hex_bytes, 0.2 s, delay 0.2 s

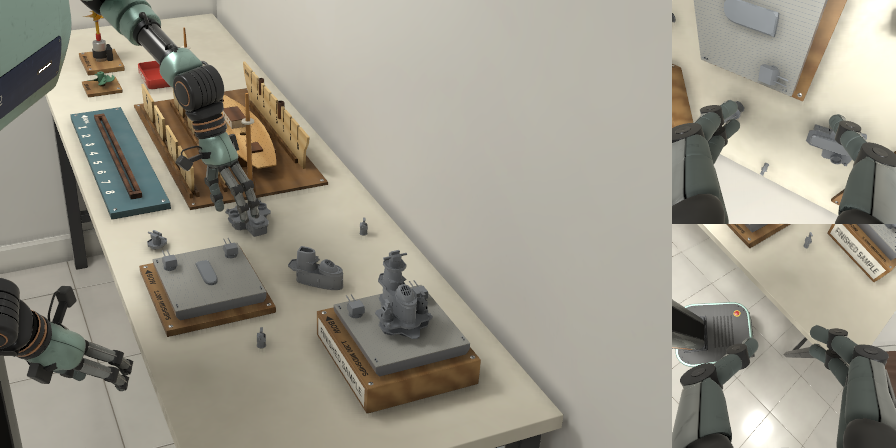R -324 901 1084, 38 79 48, 91 -23 -34, 57, tips 0 -38 145, 12 37 147, -12 37 147. L -183 936 1610, 24 95 -20, -55 30 78, 102, tips 0 60 146, 12 -59 147, -12 -59 146. Base. Camera 1041, 0 52 86, 100 -1 0

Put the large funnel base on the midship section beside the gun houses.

8008008008008008008B58008008008008008008008008007C18537E77568269A530C800800800800800800800800800800800800
